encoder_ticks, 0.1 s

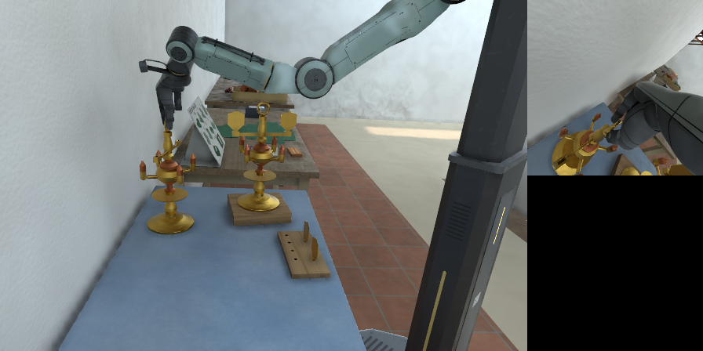R joints -51 46 61 -36 -92 64, 622 486 341, 4 -1 -100, 94 -33 4, 7, tips 17 37 149, 21 75 151, 8 52 89, -14 49 80. Torso joints 819. Base. Camera -374 1058 602, 66 -66 -35, -69 -72 5
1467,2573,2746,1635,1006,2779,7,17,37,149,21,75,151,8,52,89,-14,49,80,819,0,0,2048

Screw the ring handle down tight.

1459,2629,2635,1610,978,2895,0,27,42,148,20,75,151,8,52,89,-14,49,79,818,0,0,2048
